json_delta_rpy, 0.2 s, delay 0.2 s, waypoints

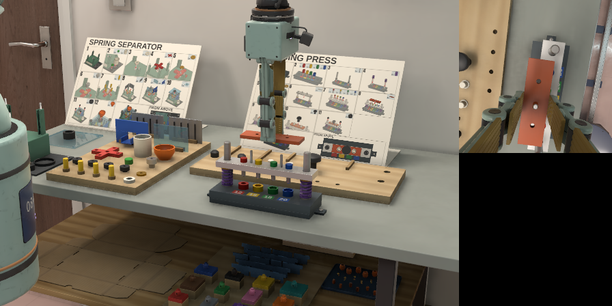R 669 47 176, 2 2 -100, -52 -85 -2, 39. Base. Camera 387 -1381 579, 12 94 -30, 99 -13 0

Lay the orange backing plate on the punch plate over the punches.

{"arm": {"position": {"x": -14.9, "y": -14.1, "z": -16.0}, "rotation": {"roll": -1.1, "pitch": 1.1, "yaw": 0.7}, "grip": 0.17}, "base": {"forward": 0.2, "left": -0.5, "turn_left": -0.1}}
